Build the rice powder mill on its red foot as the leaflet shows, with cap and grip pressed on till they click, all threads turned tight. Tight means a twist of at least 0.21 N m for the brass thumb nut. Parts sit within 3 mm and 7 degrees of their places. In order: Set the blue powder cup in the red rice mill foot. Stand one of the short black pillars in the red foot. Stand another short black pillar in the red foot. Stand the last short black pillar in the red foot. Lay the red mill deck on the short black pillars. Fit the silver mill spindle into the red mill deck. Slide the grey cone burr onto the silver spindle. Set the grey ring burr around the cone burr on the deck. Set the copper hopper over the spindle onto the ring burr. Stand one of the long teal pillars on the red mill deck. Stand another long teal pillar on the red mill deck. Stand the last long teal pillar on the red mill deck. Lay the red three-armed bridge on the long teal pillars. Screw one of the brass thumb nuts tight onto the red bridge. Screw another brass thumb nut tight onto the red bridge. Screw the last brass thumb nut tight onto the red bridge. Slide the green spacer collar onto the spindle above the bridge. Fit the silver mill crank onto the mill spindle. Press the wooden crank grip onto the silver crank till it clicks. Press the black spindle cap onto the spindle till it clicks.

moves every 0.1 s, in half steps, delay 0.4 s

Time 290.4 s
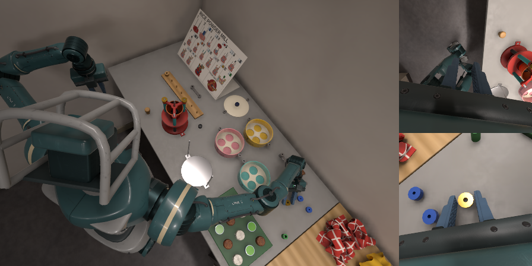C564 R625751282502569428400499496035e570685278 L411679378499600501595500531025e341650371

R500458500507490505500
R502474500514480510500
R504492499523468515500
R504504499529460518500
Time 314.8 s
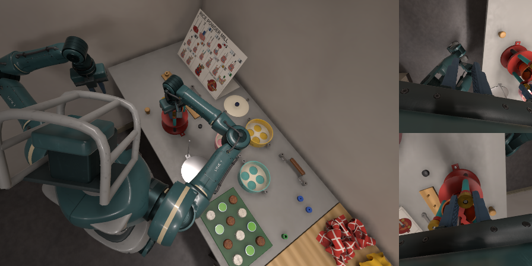C564 R487710374500600500406500467026e543664326 L411679378499600501595500531025e341650371

R500500502500604500500
R500500502500604500500
R500500502500606500500
R502500502500606500500
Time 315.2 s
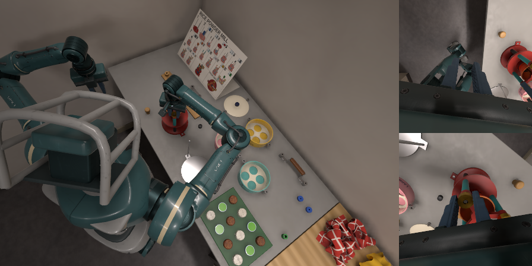C564 R487710374501600500409500542026e543664326 L411679378499600501595500531025e341650371

R502500502500606500500
R502500502500600500500
R502500502500578500500
R502500502500550500500
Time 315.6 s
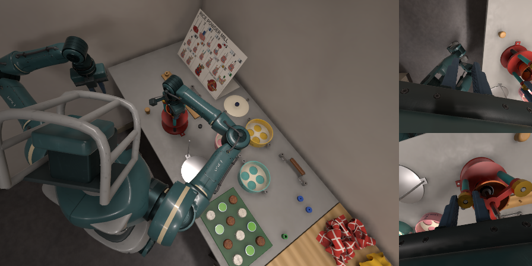C564 R487710374500600500464500593026e543664326 L411679378499600501595500531025e341650371

R502500502500526500500
hold
hold
R502500500500484500510
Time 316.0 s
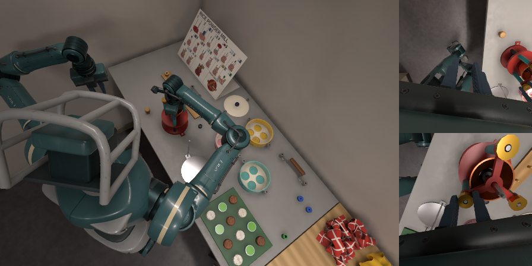C564 R487710375500600500527500596026e543664326 L411679378500600501595500531025e341650371

R502500500500464500508
R502500500500434500500
R500500500500408500500
R498500500500396500500
